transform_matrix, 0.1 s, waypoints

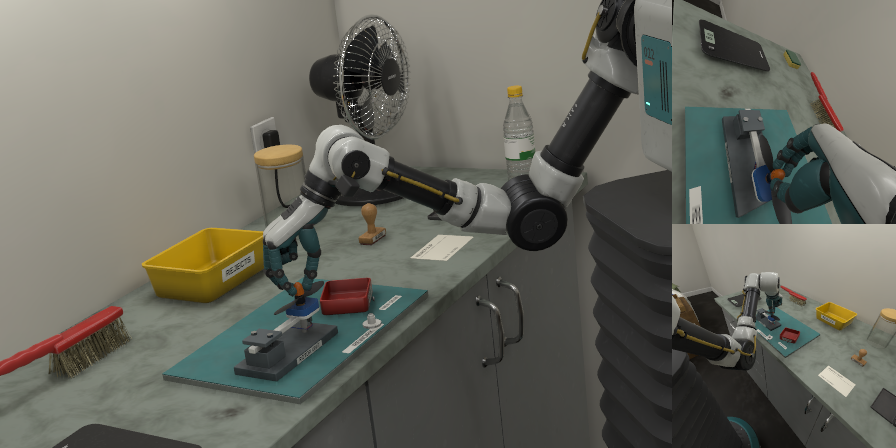R 551 -294 107, -1 -1 -100, 100 5 -1, 9, tips 16 33 124, 24 57 125, 7 56 124, -10 40 62, -21 39 56. Base. Camera 709 1344 742, -13 -94 -31, -97 18 -14
matrix: -0.047 0.999 -0.006 0.551 0.999 0.047 -0.005 -0.294 -0.005 -0.006 -1.000 0.107; gripper: 0.009; thumb: 0.016 0.033 0.124; index: 0.024 0.057 0.125; middle: 0.007 0.056 0.124; ring: -0.010 0.040 0.062; little: -0.021 0.039 0.056
base: 0.000 0.000 0.000

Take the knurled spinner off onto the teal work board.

matrix: -0.458 0.889 -0.003 0.550 0.889 0.458 0.000 -0.294 0.001 -0.003 -1.000 0.108; gripper: 0.000; thumb: 0.016 0.045 0.120; index: 0.022 0.050 0.122; middle: 0.006 0.051 0.123; ring: -0.010 0.040 0.059; little: -0.021 0.039 0.054
